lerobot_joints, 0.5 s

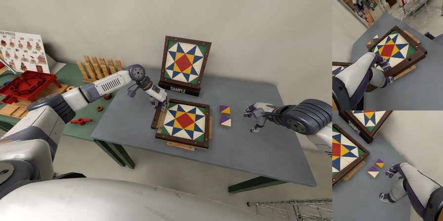R joints 29 63 -34 128 45 -76 45, 481 -271 962, -1 0 -100, 100 9 -1, 60, tips 15 9 124, 24 85 125, 6 85 126, -10 40 66, -21 39 60. L joints 55 42 -63 87 95 -69 -57, 533 145 882, -1 1 -100, 2 100 1, 17, tips 16 -30 124, 23 -62 125, 6 -62 125, -10 -41 56, -22 -42 51. Torso joints 729. Base. Head 12 53. Camera 122 16 1432, 58 13 -80, 21 -98 0
{"right_j1.pos": 29.0, "right_j2.pos": 63.4, "right_j3.pos": -34.0, "right_j4.pos": 128.1, "right_j5.pos": 44.5, "right_j6.pos": -76.0, "right_j7.pos": 45.3, "right_grip.pos": 63, "right_thumb_x.pos": 15.1, "right_thumb_y.pos": 9.4, "right_thumb_z.pos": 124.2, "right_index_x.pos": 23.9, "right_index_y.pos": 84.7, "right_index_z.pos": 125.4, "right_middle_x.pos": 6.3, "right_middle_y.pos": 84.7, "right_middle_z.pos": 125.7, "right_ring_x.pos": -10.0, "right_ring_y.pos": 40.2, "right_ring_z.pos": 66.0, "right_little_x.pos": -21.2, "right_little_y.pos": 38.9, "right_little_z.pos": 59.6, "left_j1.pos": 55.0, "left_j2.pos": 41.5, "left_j3.pos": -63.3, "left_j4.pos": 87.2, "left_j5.pos": 94.8, "left_j6.pos": -68.9, "left_j7.pos": -57.0, "left_grip.pos": 18, "left_thumb_x.pos": 15.5, "left_thumb_y.pos": -29.6, "left_thumb_z.pos": 124.5, "left_index_x.pos": 23.3, "left_index_y.pos": -62.3, "left_index_z.pos": 125.2, "left_middle_x.pos": 6.1, "left_middle_y.pos": -61.7, "left_middle_z.pos": 125.3, "left_ring_x.pos": -10.2, "left_ring_y.pos": -41.5, "left_ring_z.pos": 56.3, "left_little_x.pos": -21.8, "left_little_y.pos": -41.8, "left_little_z.pos": 50.7, "t1.pos": 729.5, "forward.pos": 0.0, "left.pos": 0.0, "turn_left.pos": 0.0, "pan.pos": 12.4, "tilt.pos": 53.3}

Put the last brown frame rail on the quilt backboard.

{"right_j1.pos": 28.9, "right_j2.pos": 63.4, "right_j3.pos": -34.0, "right_j4.pos": 128.1, "right_j5.pos": 44.6, "right_j6.pos": -75.9, "right_j7.pos": 45.3, "right_grip.pos": 62, "right_thumb_x.pos": 15.0, "right_thumb_y.pos": 9.6, "right_thumb_z.pos": 124.2, "right_index_x.pos": 23.9, "right_index_y.pos": 85.2, "right_index_z.pos": 125.3, "right_middle_x.pos": 6.2, "right_middle_y.pos": 85.4, "right_middle_z.pos": 125.7, "right_ring_x.pos": -10.0, "right_ring_y.pos": 40.3, "right_ring_z.pos": 66.0, "right_little_x.pos": -21.0, "right_little_y.pos": 38.8, "right_little_z.pos": 59.6, "left_j1.pos": 54.0, "left_j2.pos": 39.1, "left_j3.pos": -64.1, "left_j4.pos": 87.5, "left_j5.pos": 92.1, "left_j6.pos": -66.4, "left_j7.pos": -53.7, "left_grip.pos": 3, "left_thumb_x.pos": 16.2, "left_thumb_y.pos": -43.0, "left_thumb_z.pos": 120.4, "left_index_x.pos": 22.5, "left_index_y.pos": -56.4, "left_index_z.pos": 123.5, "left_middle_x.pos": 6.3, "left_middle_y.pos": -55.8, "left_middle_z.pos": 123.0, "left_ring_x.pos": -10.3, "left_ring_y.pos": -42.6, "left_ring_z.pos": 55.7, "left_little_x.pos": -21.1, "left_little_y.pos": -41.0, "left_little_z.pos": 51.1, "t1.pos": 729.5, "forward.pos": 0.0, "left.pos": -0.1, "turn_left.pos": 0.0, "pan.pos": 12.4, "tilt.pos": 53.3}
